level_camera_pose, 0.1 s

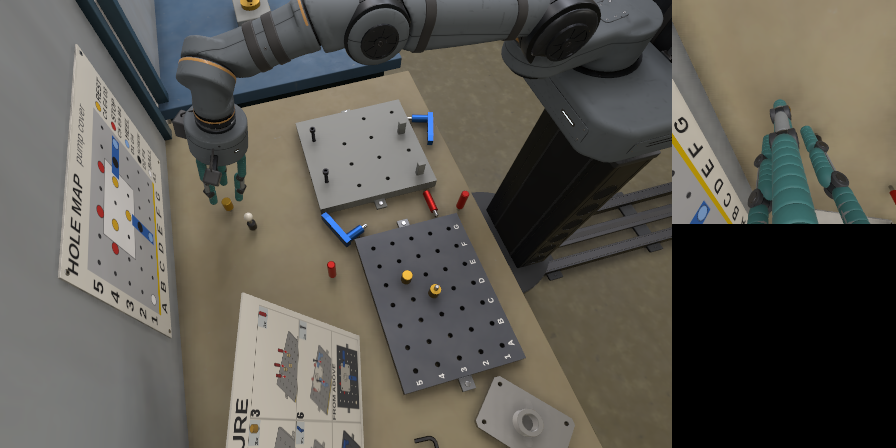R -253 672 442, -20 98 -5, 69 17 71, 42. Base. Camera 1606, -4 88 47, 100 4 0
R437668361480598495569517571042 B500500500

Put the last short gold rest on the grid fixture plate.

R436669361480598495569517570042
